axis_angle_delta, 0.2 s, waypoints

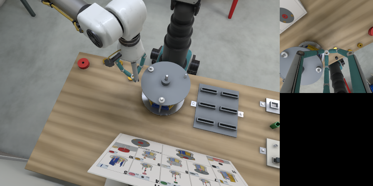R 471 -86 125, 1 0 -100, -83 -56 -1, 16, tips 0 -15 199, 14 8 199, -11 7 199. Camera 782 75 738, -37 -17 -91, -35 94 -3

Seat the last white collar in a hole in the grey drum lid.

position: -1.8 4.7 6.0; rotation: -0.24 0.97 0.00 0.5; gripper: 0.1; thumb: 0.0 0.4 -0.1; index: -0.6 -0.4 -0.2; middle: 0.6 -0.3 -0.2
